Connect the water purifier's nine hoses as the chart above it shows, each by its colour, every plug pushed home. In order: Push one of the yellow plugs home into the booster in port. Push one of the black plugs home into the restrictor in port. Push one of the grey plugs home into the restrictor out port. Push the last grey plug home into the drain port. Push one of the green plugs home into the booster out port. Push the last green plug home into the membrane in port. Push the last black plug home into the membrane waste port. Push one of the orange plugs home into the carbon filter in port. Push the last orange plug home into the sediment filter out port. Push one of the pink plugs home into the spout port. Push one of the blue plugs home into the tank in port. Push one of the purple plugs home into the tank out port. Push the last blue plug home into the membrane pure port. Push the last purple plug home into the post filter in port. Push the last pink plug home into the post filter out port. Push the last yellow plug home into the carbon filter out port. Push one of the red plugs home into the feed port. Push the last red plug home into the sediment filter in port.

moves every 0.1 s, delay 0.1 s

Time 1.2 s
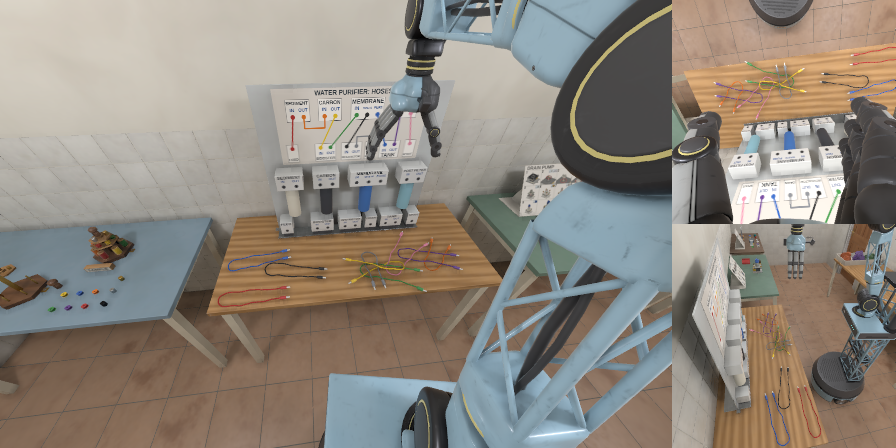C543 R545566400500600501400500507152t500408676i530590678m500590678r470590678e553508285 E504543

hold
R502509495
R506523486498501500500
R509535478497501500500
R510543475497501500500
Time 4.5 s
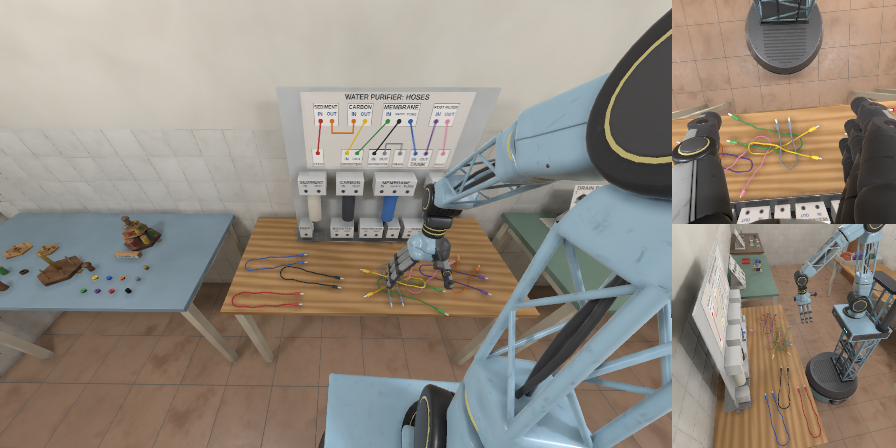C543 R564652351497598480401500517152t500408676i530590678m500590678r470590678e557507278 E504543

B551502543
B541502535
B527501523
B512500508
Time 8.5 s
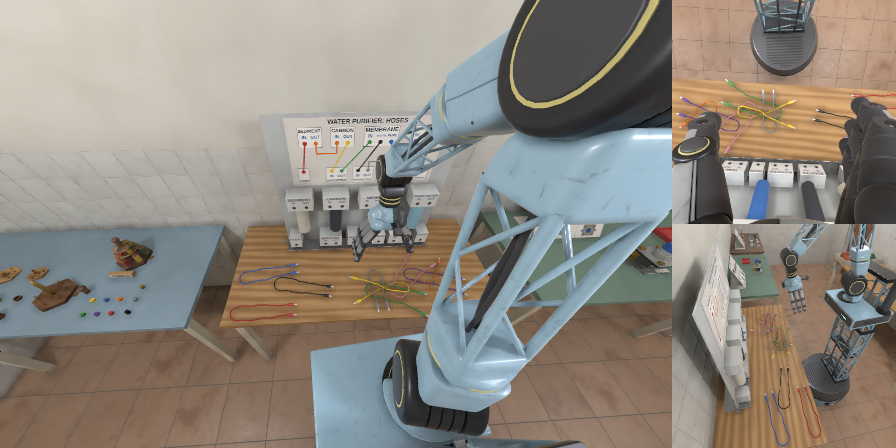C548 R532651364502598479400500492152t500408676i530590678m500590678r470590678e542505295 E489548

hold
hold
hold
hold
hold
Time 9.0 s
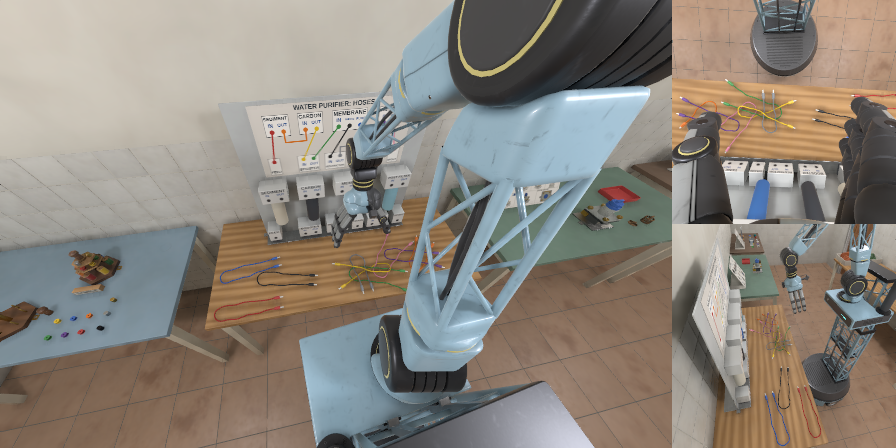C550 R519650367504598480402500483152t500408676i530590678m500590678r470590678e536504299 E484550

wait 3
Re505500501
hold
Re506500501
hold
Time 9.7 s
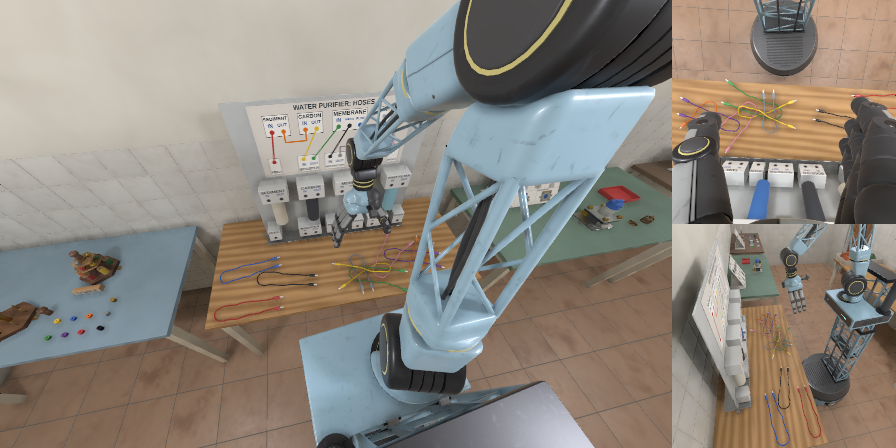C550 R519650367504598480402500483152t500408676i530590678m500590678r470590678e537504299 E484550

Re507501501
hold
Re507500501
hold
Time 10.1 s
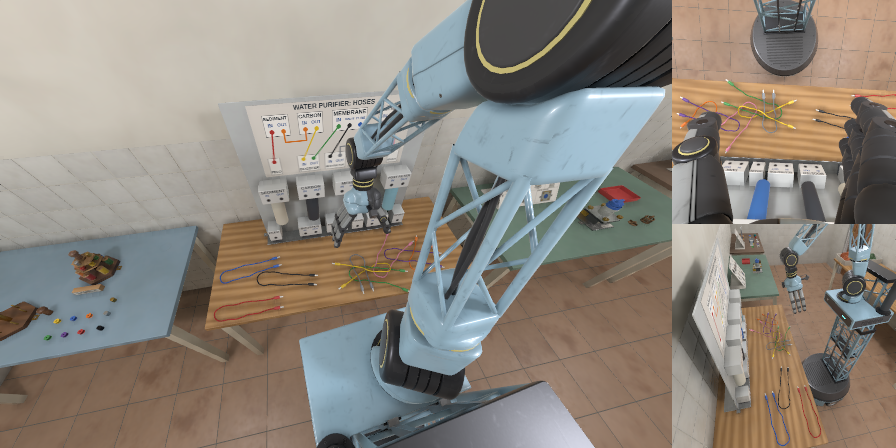C550 R519650367504598480402500483152t500408676i530590678m500590678r470590678e539504300 E484550

Re507500502
R500500500
Re507501501
hold
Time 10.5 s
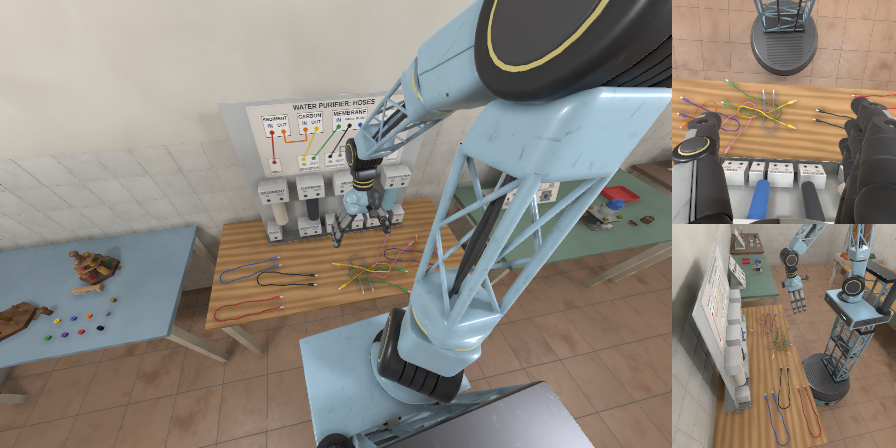C550 R519650367504598479402500483152t500408676i530590678m500590678r470590678e542505300 E484550

Re508501502
Re510500502
hold
Re509501502
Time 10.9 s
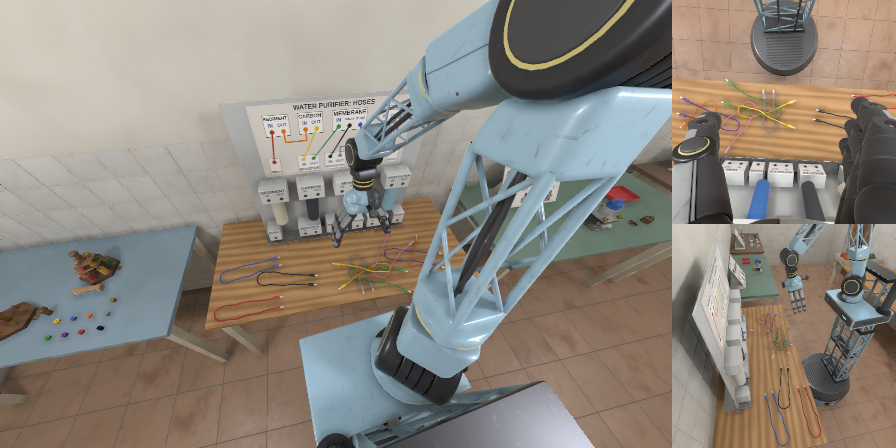C550 R519650367504598480402500483152t500408676i530590678m500590678r470590678e545505301 E484550

Re512501503
Re511501503
Re510501502
Re511502502
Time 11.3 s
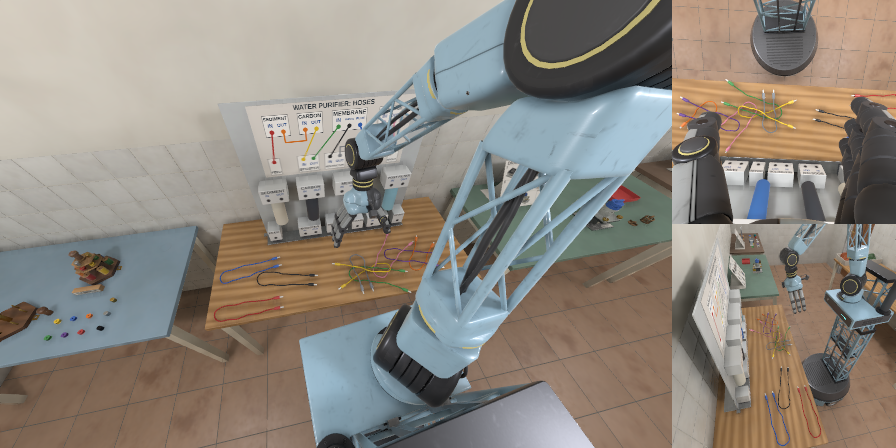C550 R519650367504598479402500483152t500408676i530590678m500590678r470590678e549505302 E484550

Re512502503
Re513502503
Re514503504
Re515503504
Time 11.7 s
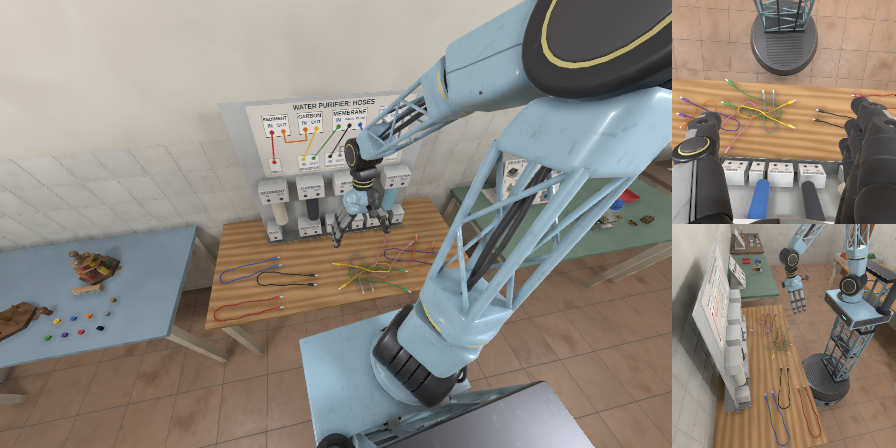C550 R519650367504598480402500483152t500408676i530590678m500590678r470590678e554506303 E484550

Re516503504
Re517504505
Re518505506
Re519505506
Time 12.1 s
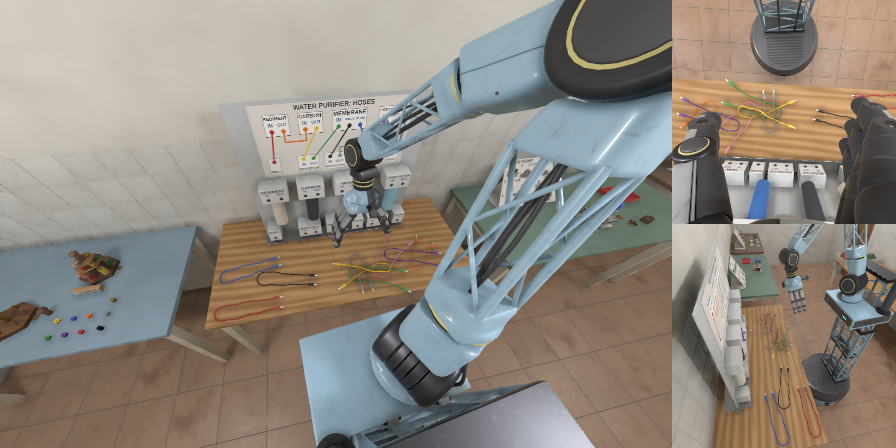C550 R519650367504598479402500483152t500408676i530590678m500590678r470590678e561508305 E484550

Re520506506
R500499500e521507506
Re521508507
Re522509508
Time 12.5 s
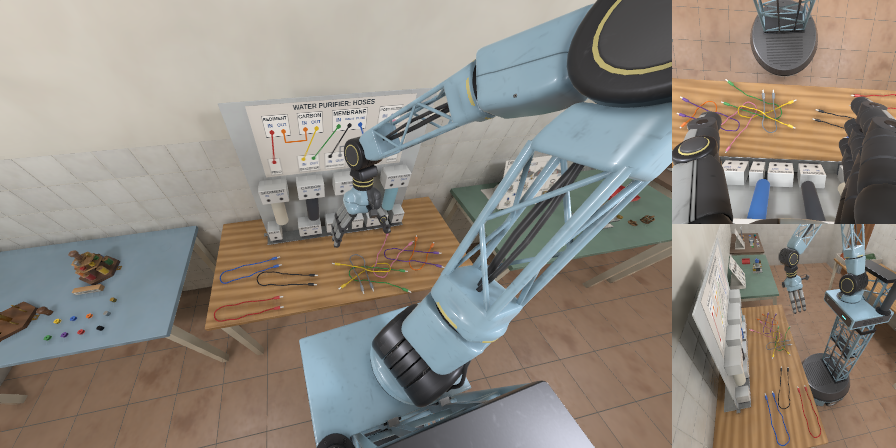C550 R519650367504598479402500483152t500408676i530590678m500590678r470590678e570511308 E484550

Re523510509
Re523511510
Re523512510
Re523513510
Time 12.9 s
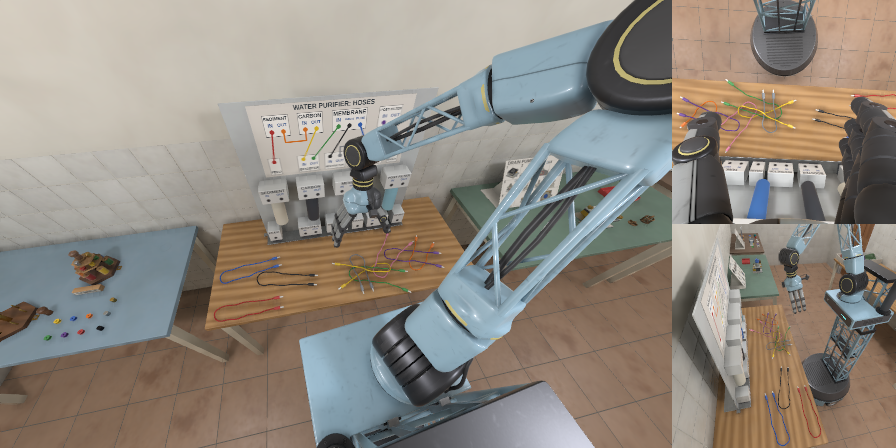C550 R519650367504598479401500483152t500408676i530590678m500590678r470590678e579515312 E484550

Re523514510
Re523514511
Re523515511
R499501500e523517512
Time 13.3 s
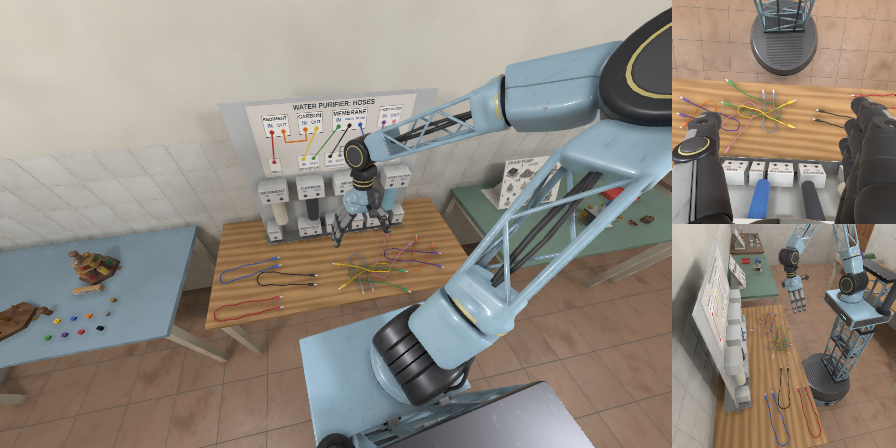C550 R519650367504598479401500483152t500408676i530590678m500590678r470590678e589521316 E484550

Re523518512
Re522518512
Re522519512
Re522520512
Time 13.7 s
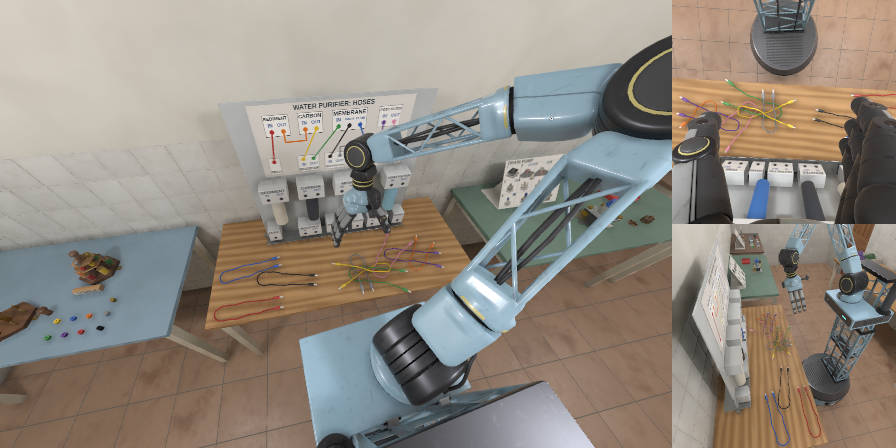C550 R519650367504598479401500483152t500408676i530590678m500590678r470590678e599528321 E484550

R500500500e521521513
Re523525515
Re521525514
Re519524514
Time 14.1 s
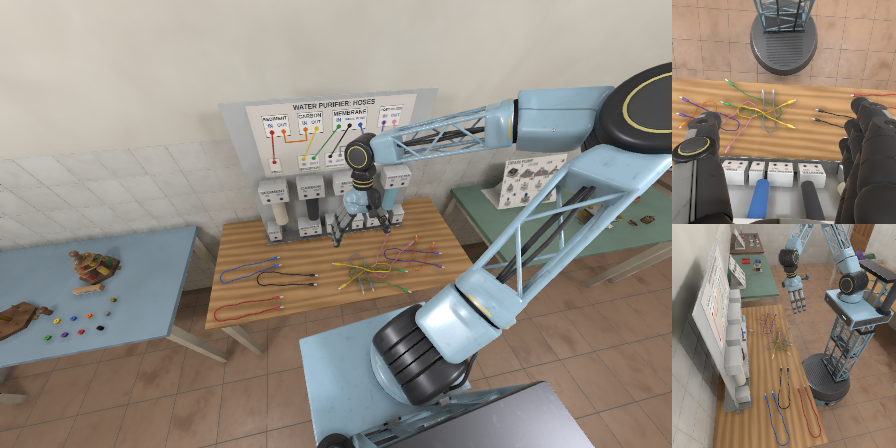C550 R519650367504598479401500483152t500408676i530590678m500590678r470590678e608538326 E484550

Re518525514
Re517526514
Re516527515
Re515527515
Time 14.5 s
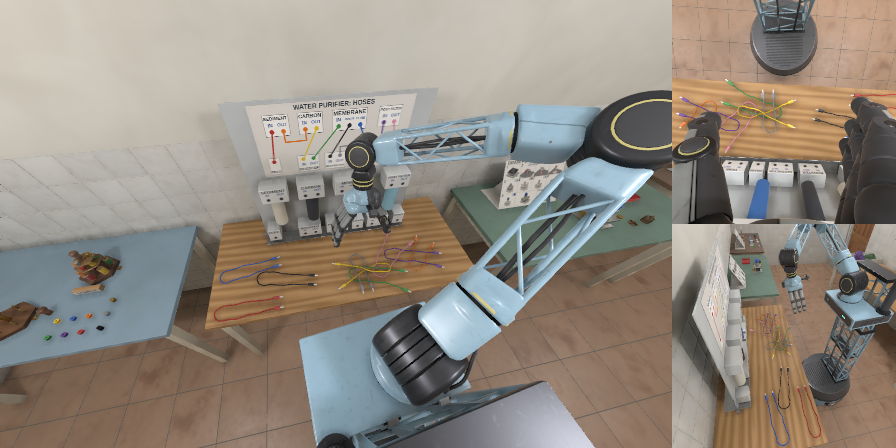C550 R519650367504598479401500483152t500408676i530590678m500590678r470590678e616549332 E484550

Re513528515
Re512529515
Re511529515
Re510528514
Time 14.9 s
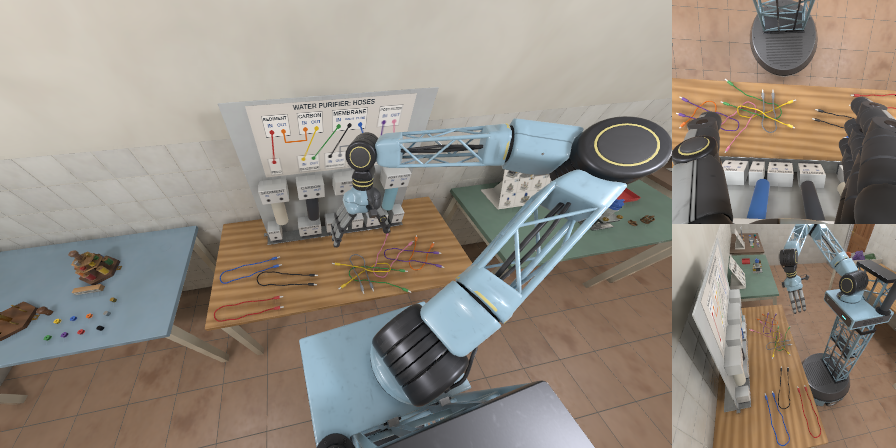C550 R519650367504598479401500483152t500408676i530590678m500590678r470590678e622561339 E484550

hold
hold
R499500500
hold
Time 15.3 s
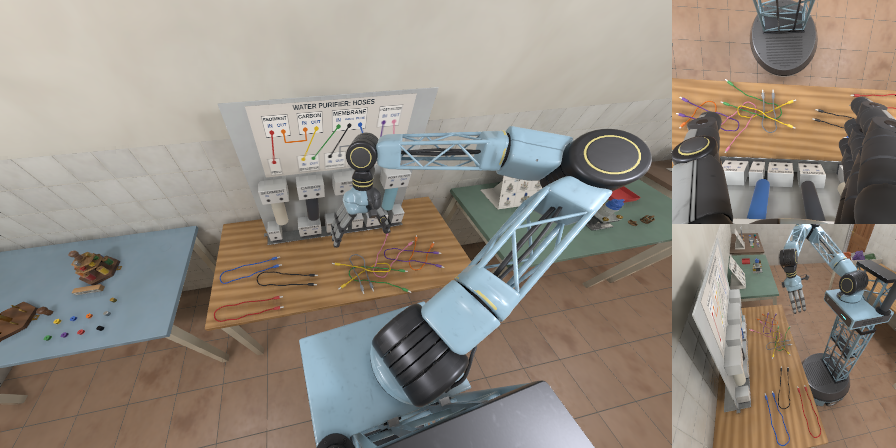C550 R519650367504598479401500483152t500408676i530590678m500590678r470590678e625568342 E484550

hold
hold
Ri500501500r500501500
Ri500508497r500508497
Ri500517491r500517491
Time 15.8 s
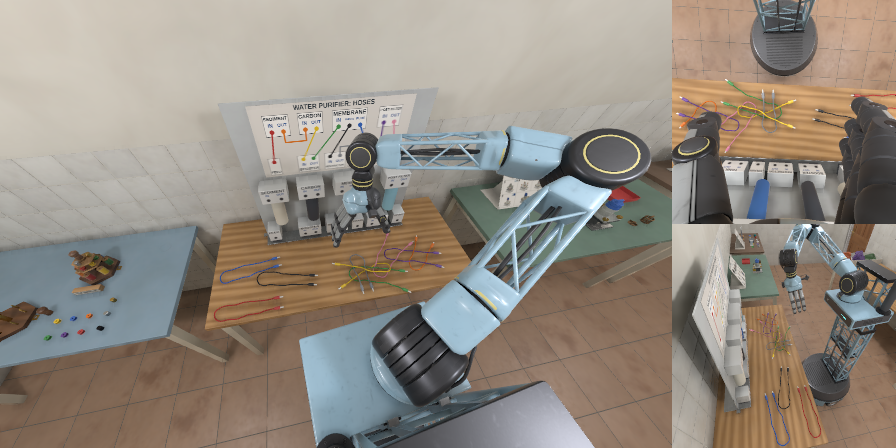C550 R519650367504598479401500483152t500408676i530591678m500590678r470591678e624568342 E484550

Ri500528483r500528483
Ri500524485
Ri500518487r500518487
Ri500509493r500509492
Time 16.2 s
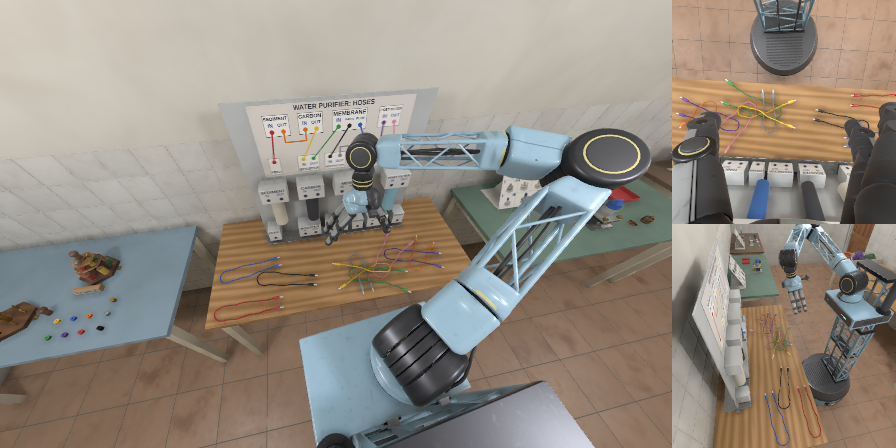C550 R519650367504598479401500483152t500407676i530618662m500590678r470618663e624568342 E484550

hold
hold
R497505505503497501500t500503500m500498500r500501499
R494513511505493502500t500506500m500494500e499511510
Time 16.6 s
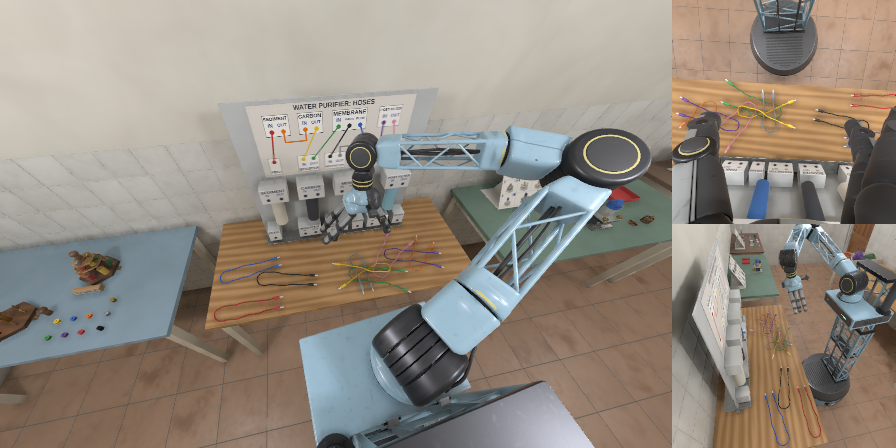C550 R519650368504598480402500482152t500407676i530624658m500590678r470624657e624568342 E484550

R491529516506490503500t500509500m500491500e499520517
R490544519508487503500t500510500m500490500e498527521
R489553519509485504500t500510500m500490500e499533522
R488557519509485506500t500509499m500490499e501537520
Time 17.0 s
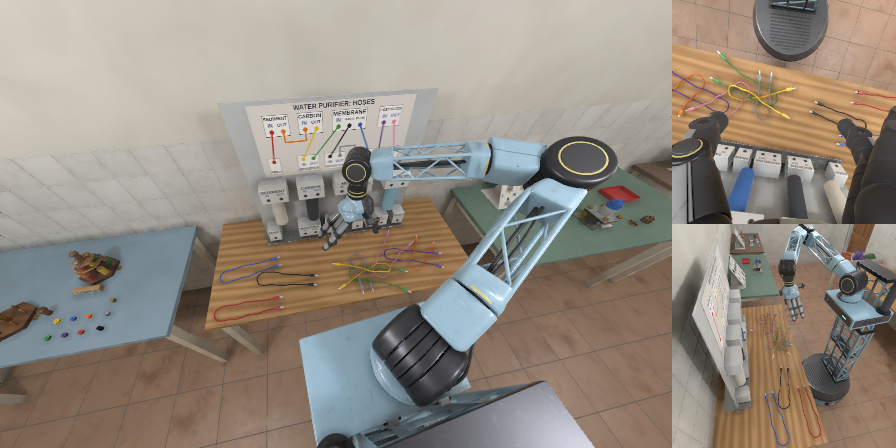C550 R516665375503599490406499466138t500418676i530623658m500579679r470625657e623576349 E484550

R487559519509485506500t500507499m500490499e502542520
R488559519508484506500t500506499m500490499e502545518
R487559520508484507500t500506500m500489500e503545514
R488558520508484508500t500507500m500489500e503546510
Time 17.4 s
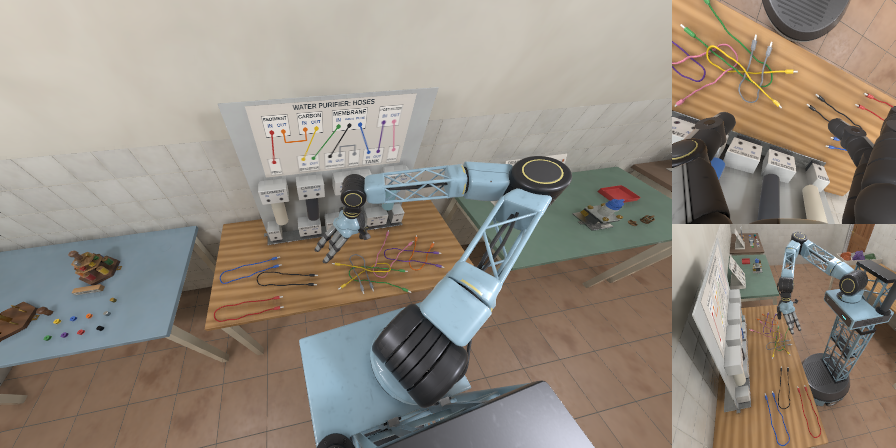C550 R510691384496600500417497445117t500426676i530623658m500567678r470624657e623594359 E484550

R488559519507484508500t500508500m500488500e503549508
R488559519506485508500t500509500m500488500e505549505
R488559519507485508500t500509500m500488500e505550502
R488559519507484509500t500509500m500489495e503551500
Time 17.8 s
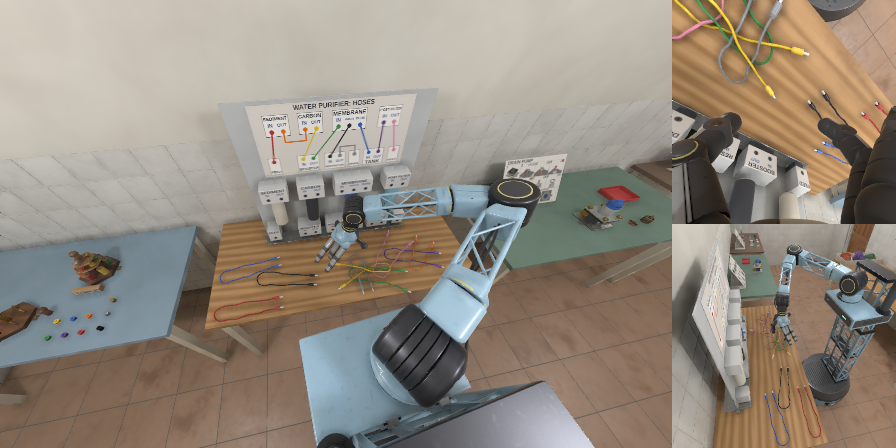C550 R505717394484599506433494426094t500435676i530623658m500552678r470624657e624615363 E484550

R487560519506484509500t500509500m500489490e503551498
R488559519506485510500t500509500m500489485e502550495
R489557517505486509500t500509500m500490487e500546495
R491554514504488508500t500509498m500490492e499542495
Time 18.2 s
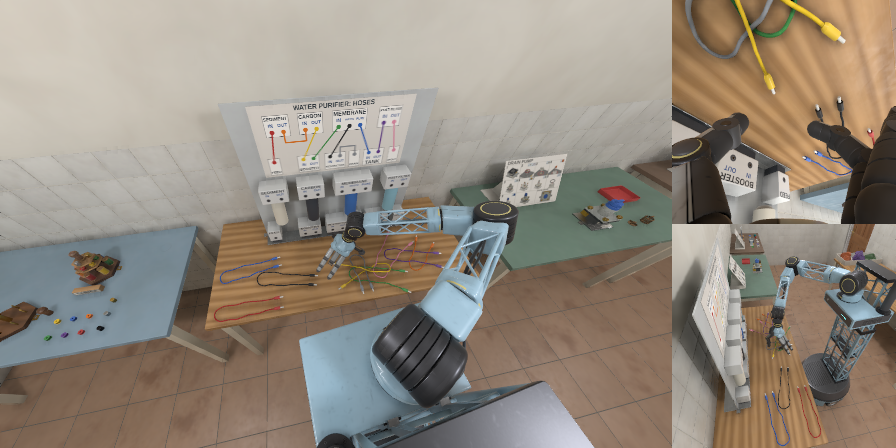C550 R499743402470595508453493412069t500444676i530623658m500537666r470624657e624636364 E484550

R494544510503492506500t500510493m500490497e497533496
R497532505502496503500t500511488m500494499e499524496
R500517502t500511485m500494500e498514498
Rt500511488m500495500e501505498
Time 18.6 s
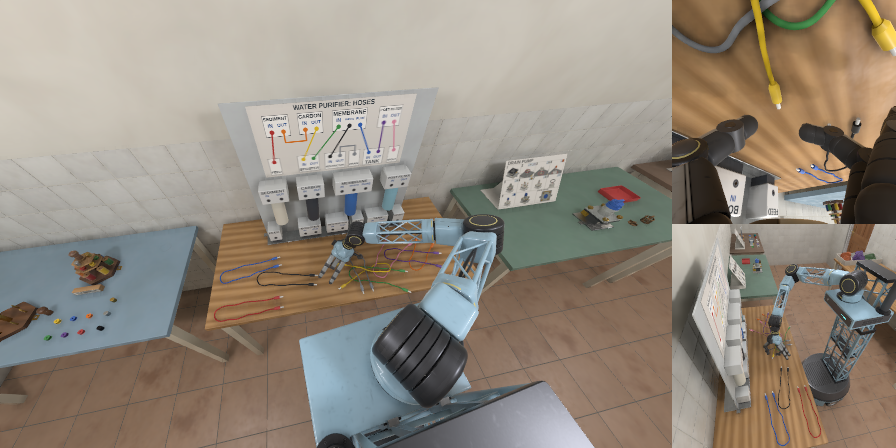C550 R496760406463593507463492407046t500457668i530623658m500527660r470624657e622650363 E484550

Rt500510493
Rt500508497
Rt500506500
Rt500505500
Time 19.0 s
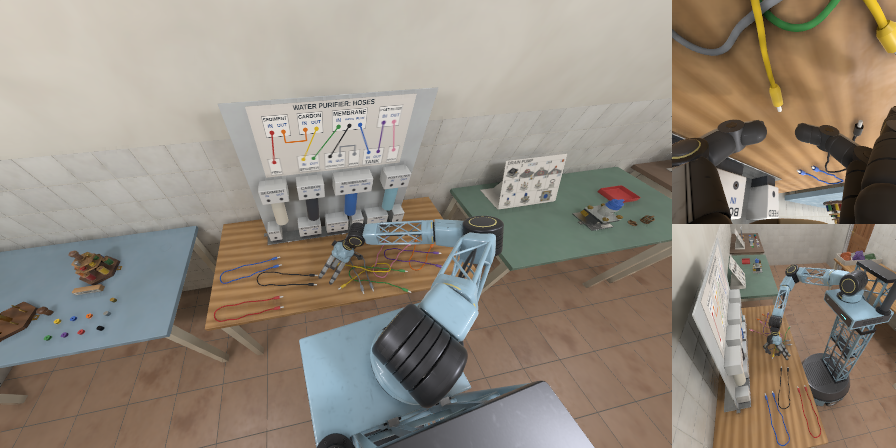C550 R497760406463592508463493407030t500469657i530623658m500523660r470624657e622652362 E484550

R500501500t500502500
R505505500500496500500t500503499i500500499m500496498r500498502
R510510499500491500500t500501500i500501498m500501500r500500501
R513512499500489500500m500499500
